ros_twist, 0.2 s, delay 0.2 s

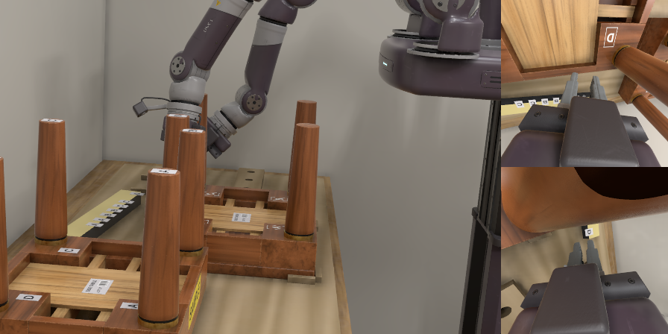R 582 -101 957, 70 18 -70, 71 -6 70, 13. L 554 160 985, 6 27 -96, 16 95 28, 26. Base. Camera 329 1748 1391, 5 -97 -22, -100 -6 6

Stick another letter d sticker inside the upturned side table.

right_twist: {linear: {x: 0.055, y: 0.005, z: -0.069}, angular: {x: -0.12, y: -0.09, z: -0.23}}
right_gripper: {position: 0.013}
left_twist: {linear: {x: 0.000, y: 0.000, z: 0.000}, angular: {x: 0.00, y: 0.00, z: 0.00}}
left_gripper: {position: 0.026}
cmd_vel: {linear: {x: 0.000, y: 0.000}, angular: {z: 0.00}}
